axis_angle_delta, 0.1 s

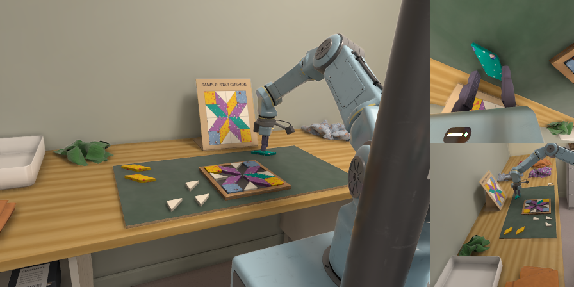R 686 -163 42, 0 0 -100, -75 66 0, 39. Base. Camera -214 424 405, 87 -37 -32, -38 -92 4

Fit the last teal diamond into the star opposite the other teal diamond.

position: 0.1 0.0 -0.3
base: 0.0 0.0 0.0
